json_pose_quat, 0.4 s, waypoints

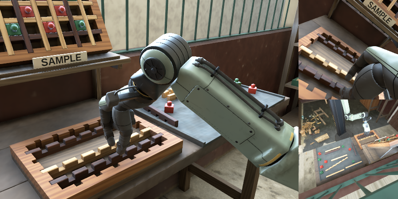R 632 19 68, 5 -1 -100, 92 -38 5, 9, tips 20 36 148, 21 75 150, 9 54 76, -13 51 69. Base. Camera 310 444 393, 45 -81 -37, -87 -50 3
{"arm": {"position": [0.632, 0.019, 0.068], "rotation": [0.017, 0.831, 0.555, 0.017], "gripper": 0.009, "thumb": [0.020, 0.036, 0.148], "index": [0.021, 0.075, 0.150], "middle": [0.009, 0.054, 0.076], "ring": [-0.013, 0.051, 0.069]}, "base": [0.000, 0.000, 0.000]}

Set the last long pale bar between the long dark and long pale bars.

{"arm": {"position": [0.632, 0.020, 0.095], "rotation": [0.016, 0.832, 0.555, 0.015], "gripper": 0.013, "thumb": [0.020, 0.034, 0.149], "index": [0.020, 0.079, 0.150], "middle": [0.008, 0.052, 0.088], "ring": [-0.013, 0.049, 0.078]}}
